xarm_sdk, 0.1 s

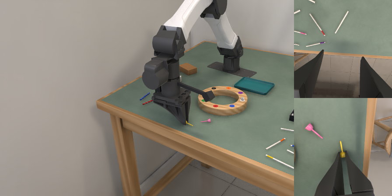R 480 -186 12, 0 0 -100, 98 22 0, 10. L 398 297 127, 3 -2 -100, 3 100 -2, 75. Camera 1073 344 535, -57 -67 -48, -73 68 -9
right.set_servo_cartesian([480.2, -185.9, 11.9, -179.7, -0.1, 102.8])
right.set_gripper_position(118)
left.set_servo_cartesian([397.9, 297.1, 127.0, -179.0, 2.0, 178.4])
left.set_gripper_position(850)

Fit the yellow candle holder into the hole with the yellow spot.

right.set_servo_cartesian([477.5, -186.5, 12.1, -179.1, -0.2, 102.8])
right.set_gripper_position(263)
left.set_servo_cartesian([398.0, 296.9, 127.0, -179.0, 2.0, 178.4])
